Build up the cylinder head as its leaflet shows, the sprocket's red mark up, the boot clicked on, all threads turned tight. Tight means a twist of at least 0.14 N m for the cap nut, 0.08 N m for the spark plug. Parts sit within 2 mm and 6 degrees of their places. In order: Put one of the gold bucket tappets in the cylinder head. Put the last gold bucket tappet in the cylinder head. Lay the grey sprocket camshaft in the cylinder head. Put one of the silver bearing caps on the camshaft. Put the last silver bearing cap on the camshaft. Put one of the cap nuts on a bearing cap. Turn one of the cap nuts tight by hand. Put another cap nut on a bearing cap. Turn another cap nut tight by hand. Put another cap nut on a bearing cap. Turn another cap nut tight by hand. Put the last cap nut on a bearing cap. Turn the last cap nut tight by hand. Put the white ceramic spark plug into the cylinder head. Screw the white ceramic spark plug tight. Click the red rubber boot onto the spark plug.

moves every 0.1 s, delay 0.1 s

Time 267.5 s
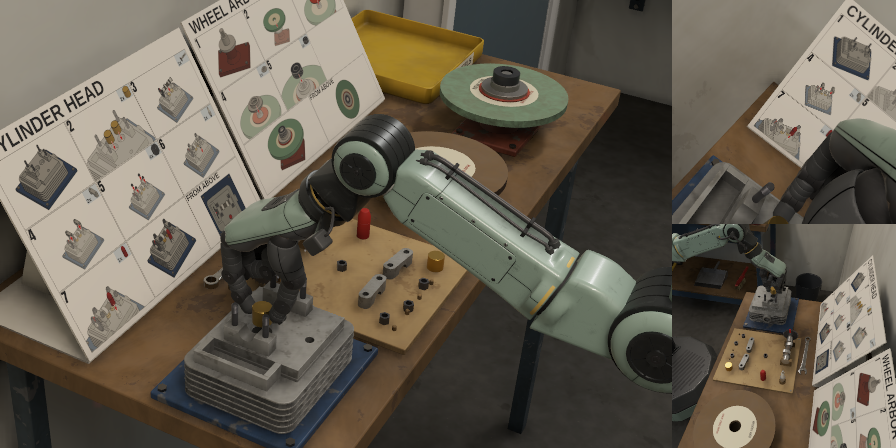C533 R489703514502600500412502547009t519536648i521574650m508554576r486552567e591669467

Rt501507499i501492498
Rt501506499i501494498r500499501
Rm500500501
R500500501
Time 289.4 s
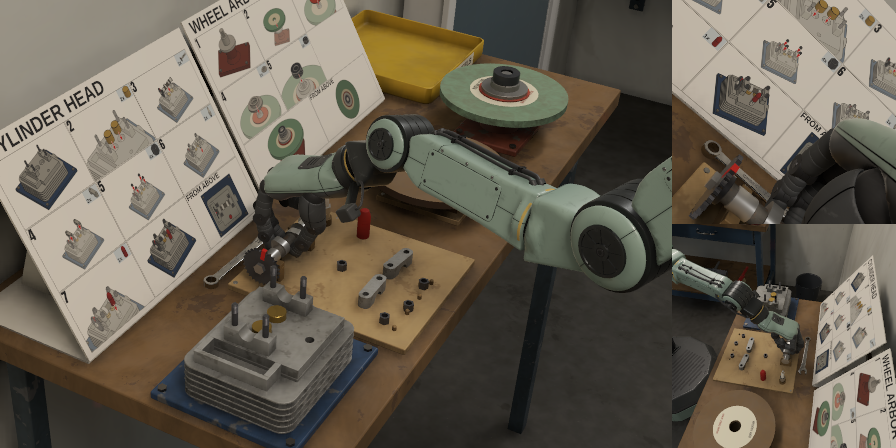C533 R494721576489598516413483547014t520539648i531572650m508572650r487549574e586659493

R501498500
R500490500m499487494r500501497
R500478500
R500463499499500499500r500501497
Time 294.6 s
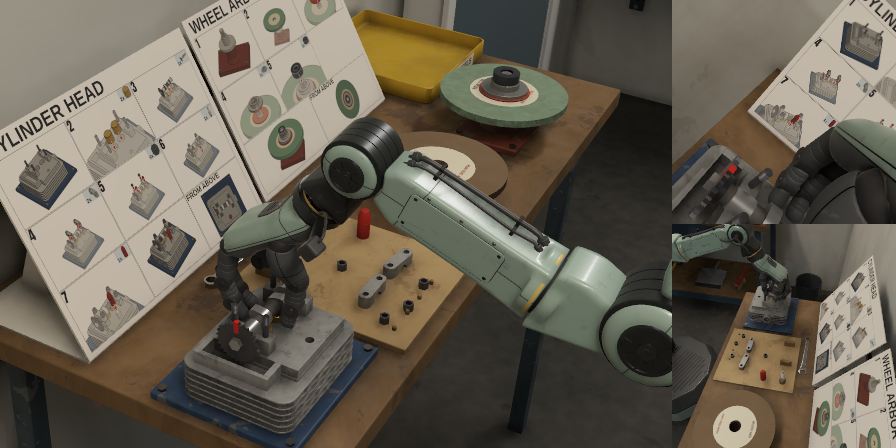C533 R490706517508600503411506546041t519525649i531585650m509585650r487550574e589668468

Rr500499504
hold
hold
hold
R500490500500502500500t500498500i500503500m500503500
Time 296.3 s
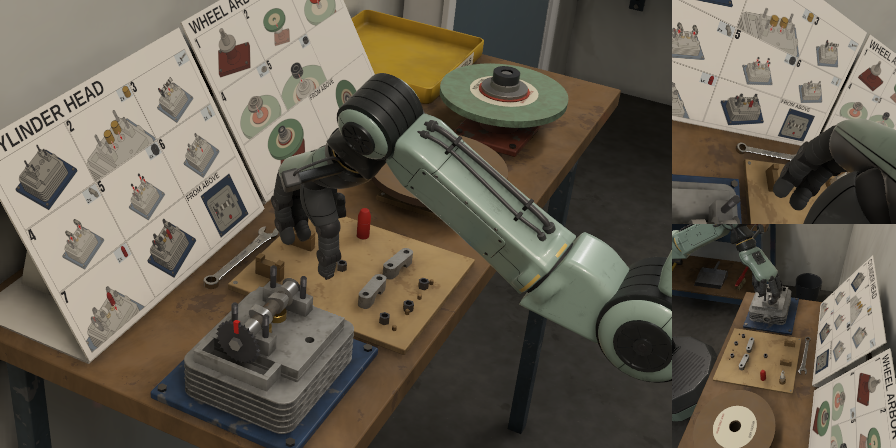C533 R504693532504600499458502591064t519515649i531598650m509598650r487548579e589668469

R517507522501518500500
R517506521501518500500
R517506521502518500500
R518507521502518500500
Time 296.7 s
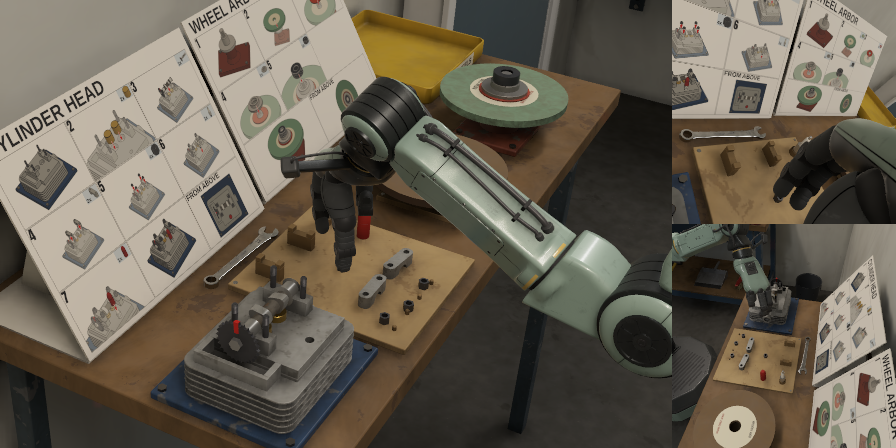C533 R513697543502600500488501599064t519515649i531598650m509598650r487548579e589667471

R518508521501518501500
R517510520501518501500
R516513519502518500500
R512518516502518500500
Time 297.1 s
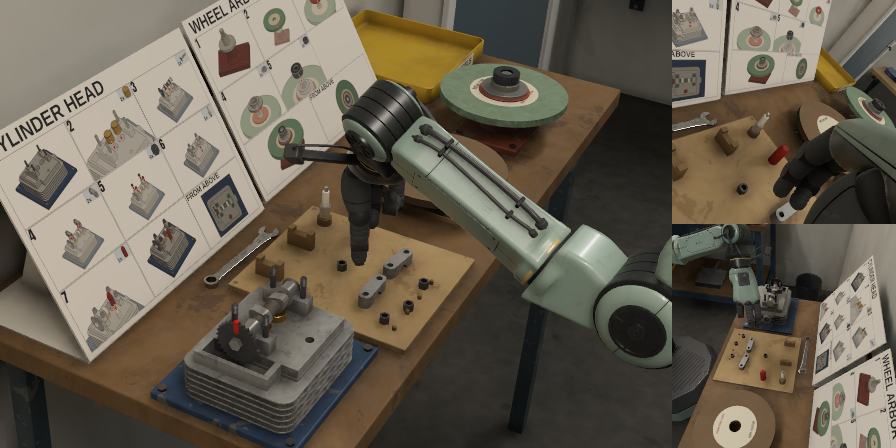C533 R520700551501600501513499599064t519515649i531598650m509598650r487548579e589667473

R509522511501518500500
R505524506501517500500
R502524502502515500500
R501519500501510500500
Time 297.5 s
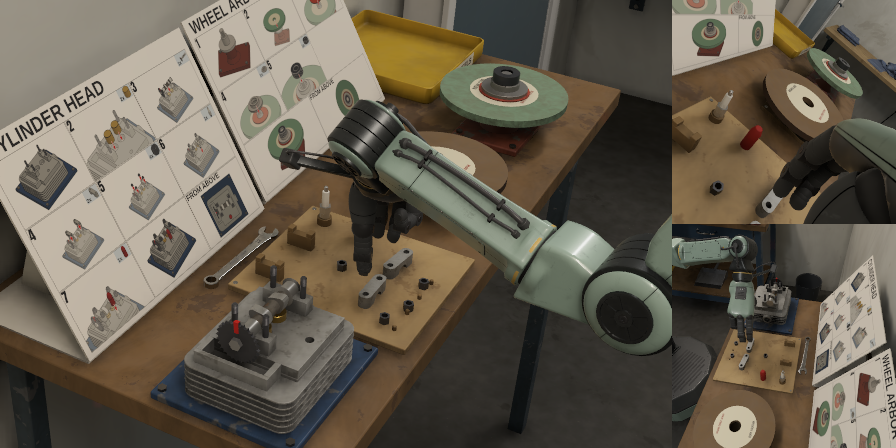C533 R524709556501600502540498592064t519515649i531598650m509598650r487548579e586665476

R500513500
R500507500
hold
hold
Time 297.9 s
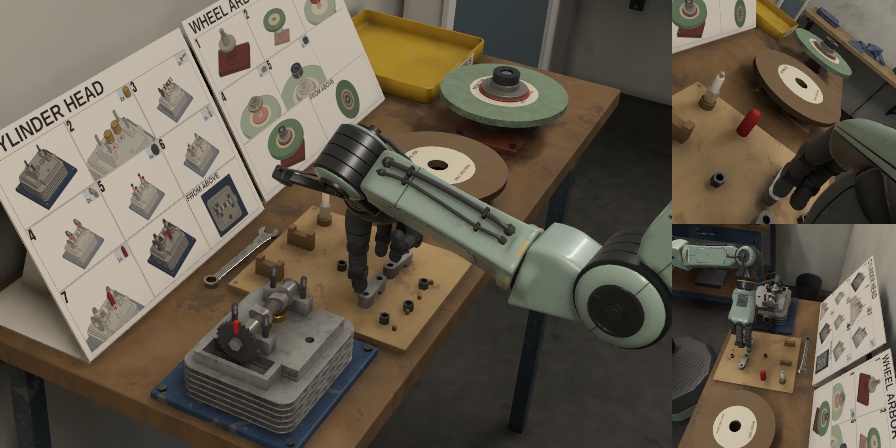C533 R525716556501600503548497588064t519515649i531598650m509598650r487548579e584664477

hold
R499507500
R499514501501499499500
R500516501
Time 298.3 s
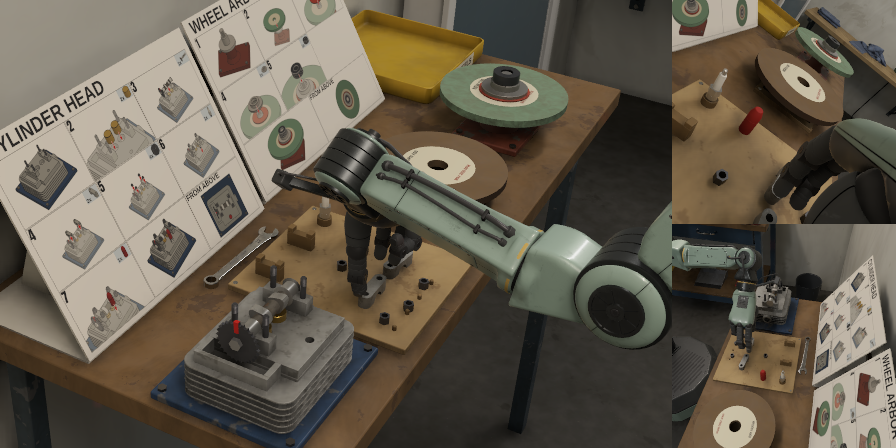C533 R524718556502600503547497588064t519515649i531598650m509598650r487548579e584664477

R500515500
R500512500
R500509500
R500505500
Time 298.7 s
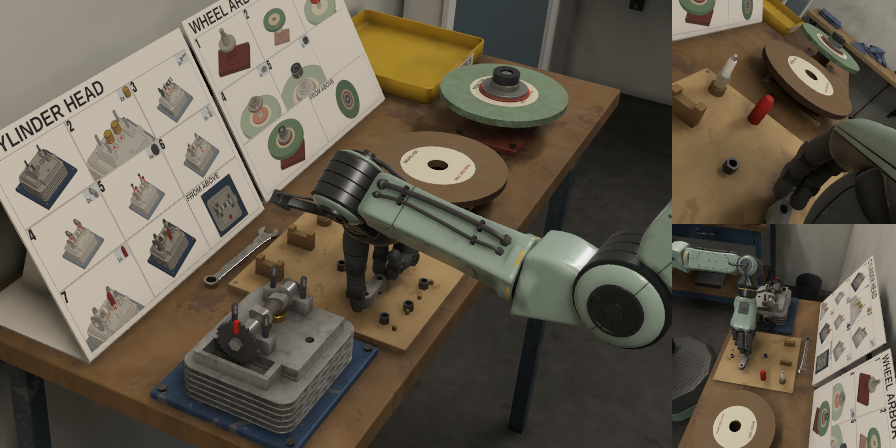C533 R524724556502600504547496588064t519515649i531598650m509598650r487548579e584664477

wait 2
Rt500502500i500499500m499498500
Rt500505500i500495500m499495500
Rt500505500m500495500
Rt500504500i500495500m500494500
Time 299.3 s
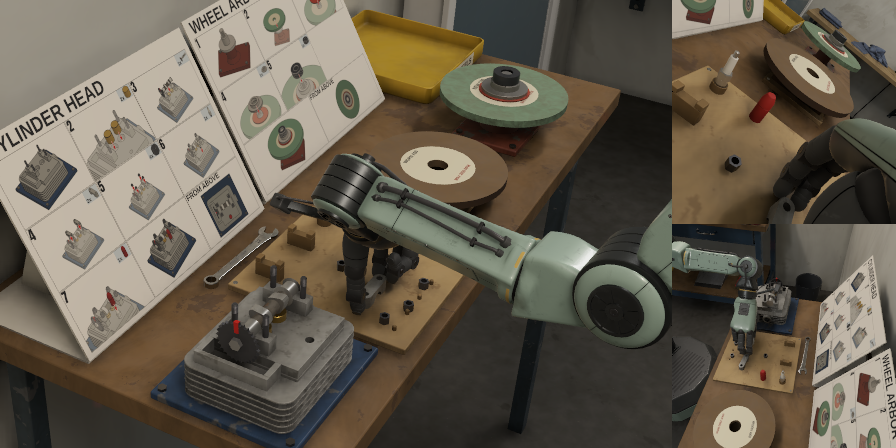C533 R524725556502600504547496588058t519518649i531595650m508594650r487548579e584664477

Rt500504500i500494500m500494500
Rt500499500i500499500m500494500
Rt500503499i500499499m500499499
Rt501508499i500498499m500499499r500500498
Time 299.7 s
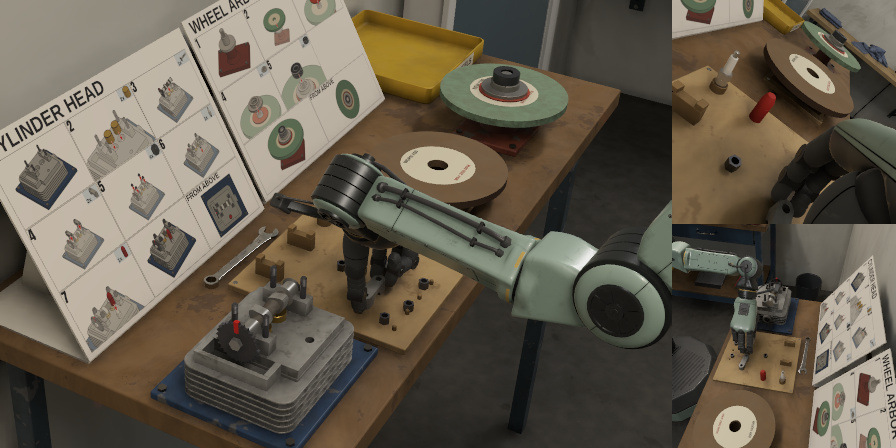C533 R524725556502600504547496588053t519519649i531591650m508589650r487548579e584664477

Rt501511499i500496500r500500496
Rt501509499i499495500m500498499
Rt500508499i499493499m500496499r500500497
Rt500508499i499492499r500500497
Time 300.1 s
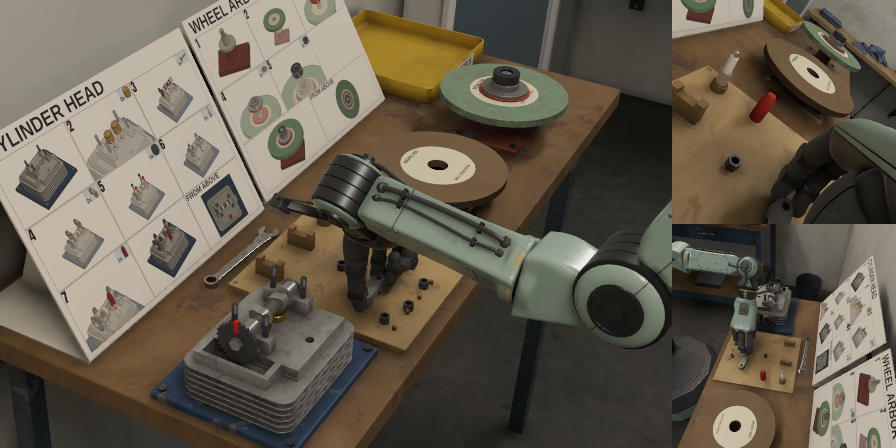C533 R524725556502600504547496588051t520521649i531593650m508589650r487549576e584664477

Rr500500497
R500498500t501511499i499492499m500497500r500501497
R499491499500497500500t502515498i499490499m500495499r500501497
R498485497500493500500r500501497
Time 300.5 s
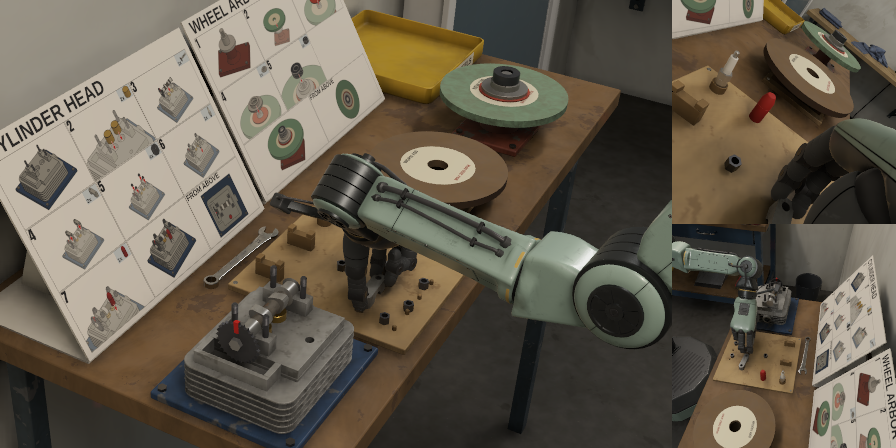C533 R524725556502600504547496588050t519521649i531592650m508588649r487549572e584664477

R496482493500488500500t502516497i498488498m500494498r500501497
R493482490500485501500m500495499
R491484489500483501500
R490486489500482500500r500501499
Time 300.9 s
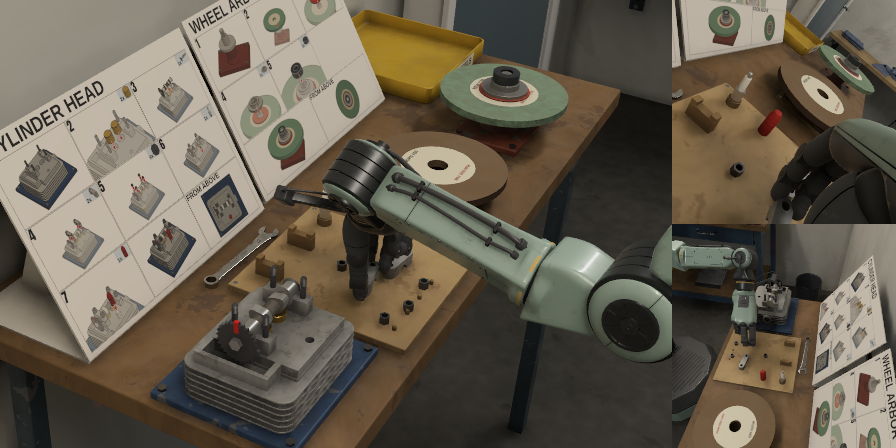C533 R522717554501600504531496595048t519522648i531592650m508586649r487550569e588666474

R490486489500483500500
R490486488500483501500
R490487488500483500500
R490486488500483500500
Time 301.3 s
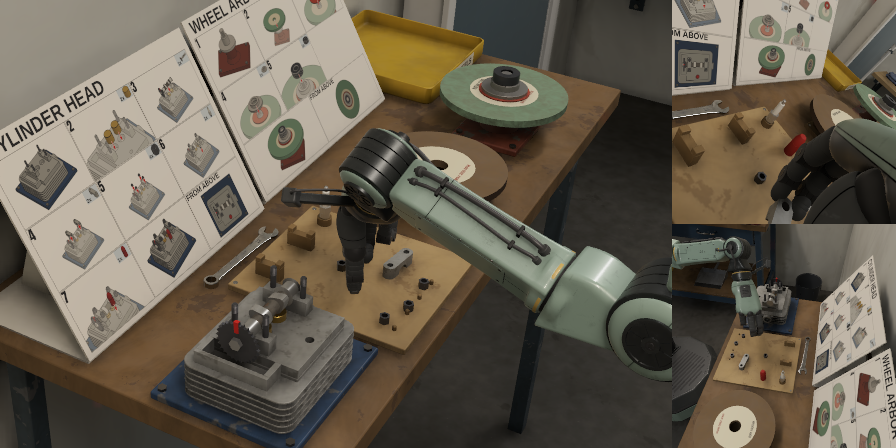C533 R518711549500600504505496600048t519522648i531592650m507586649r487551568e592669470

R490486487500482501500
R489487488500482501500
R489486488499483501500
R490486488499483501500
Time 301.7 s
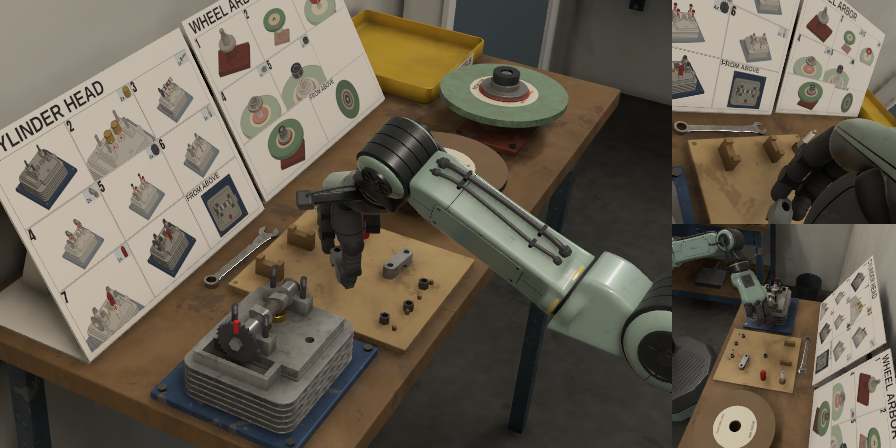C533 R512704543498600504474495597048t519522648i531592650m507586649r487551568e596670468

R490487488500483500500
R490487488500483500500
R490486488499483501500
R490486488499483501500
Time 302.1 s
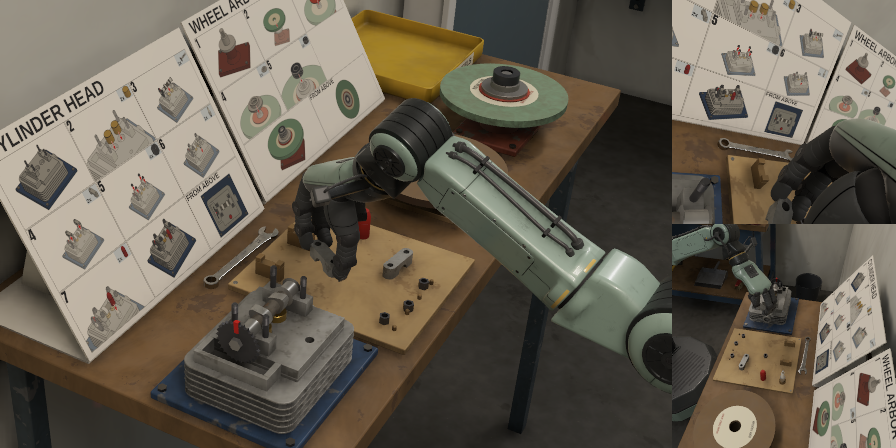C533 R507698537497600503450496586048t519522648i531592650m507586649r487551568e596670468

R490486488500482500500
R490486488500482500500
R489487488499483500500
R489488488499483500500
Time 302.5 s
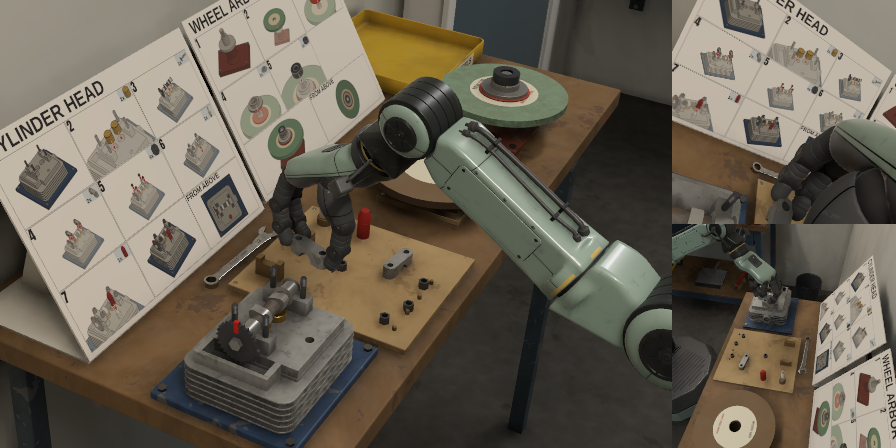C533 R503693532496600503430495572048t519522648i531592650m507586649r487551568e596670469

R489492488499483501500
R490498488499485501500
R494505492499491500500
R498509498
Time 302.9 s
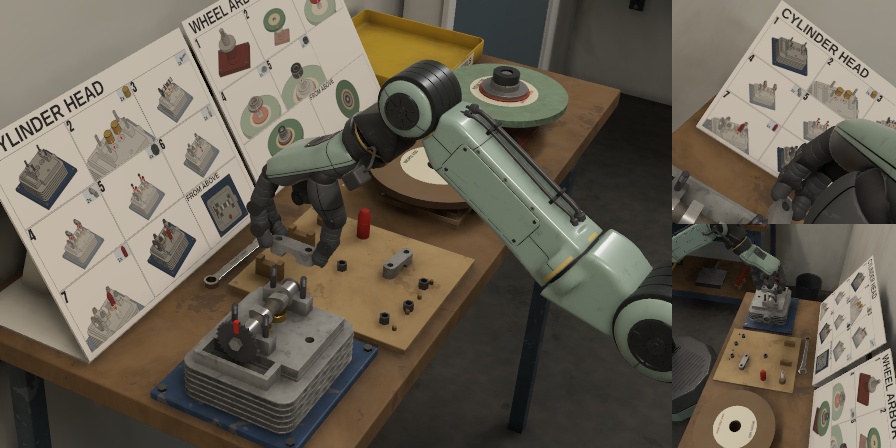C533 R498689527495600501415496552048t519522648i531592650m507586649r487551568e593669471

R500507500
hold
hold
hold
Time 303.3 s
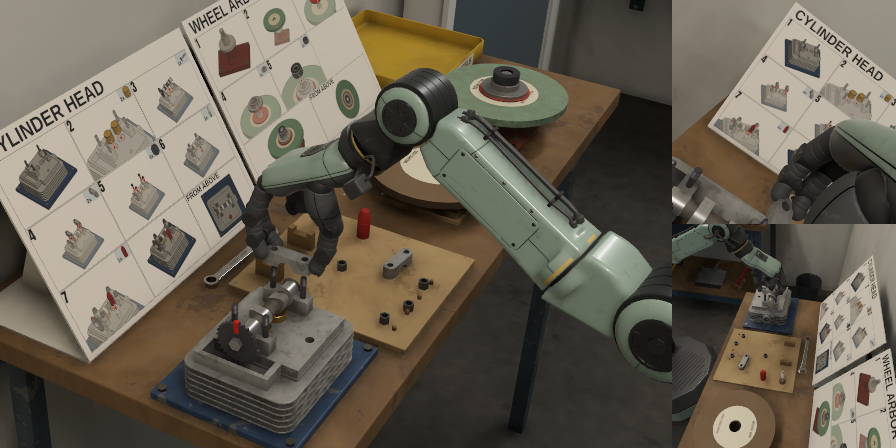C533 R497692527496600500413496550048t519522648i531592650m507586649r487551568e594669471

Rt503514498i498490498m501497499
R500501500501501500500t503513499i498490499m501498500
R500503500t502512499i498491499
R500504500t501511499m501499500
R500505500
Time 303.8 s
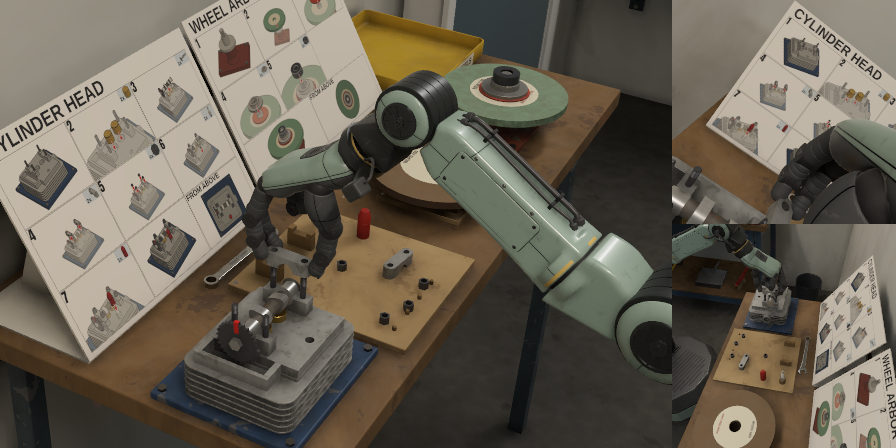C533 R497693527496600501414496551049t520522649i531592650m508587650r487551568e594669470

R500505500i498491499
R500505500
R500505500t501510499
R500505500
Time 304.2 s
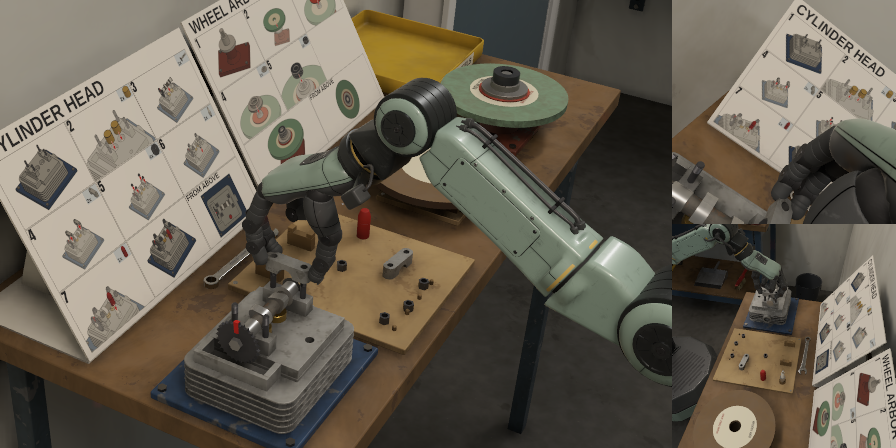C533 R497695527496600501414496551049t520521649i531592650m508587650r487551568e595669470

R500505500
R500505500
R500505500i499492499
R500505500m500499500
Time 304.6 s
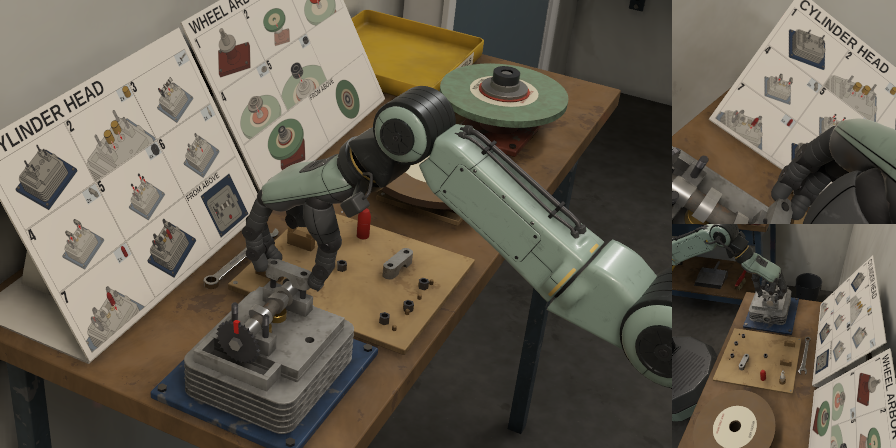C533 R497697527496600501414496551049t520521649i531592650m508587650r487551568e595670469

R500505500
R500505500
R500505500
R500505500
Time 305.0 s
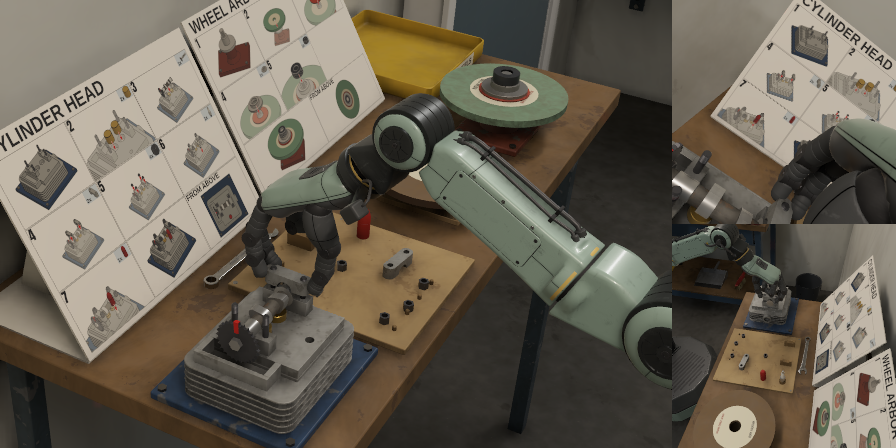C533 R497700527496600501414496551049t520521649i531592650m508587650r487551568e596670469

R500505500
R500504500
hold
hold
